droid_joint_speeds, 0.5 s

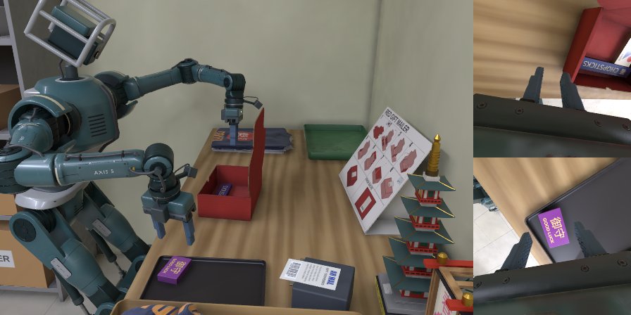R joints 89 69 -87 86 100 -86 -61, 483 -402 99, 5 21 -98, 97 -22 0, 68. L joints 105 42 -101 89 107 -83 47, 512 188 143, 1 -15 -99, 2 -99 15, 28. Torso joints 315. Base. Camera 785 -1233 617, -17 92 -35, 98 18 -1

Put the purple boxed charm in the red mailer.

[-0.02, 0.01, 0.01, -0.06, 0.01, -0.02, -0.15, 0.38, 0.00, 0.00, 0.00, 0.00, 0.00, 0.00, 0.00, 0.74, 0.000, 0.000, 0.000, 0.000]
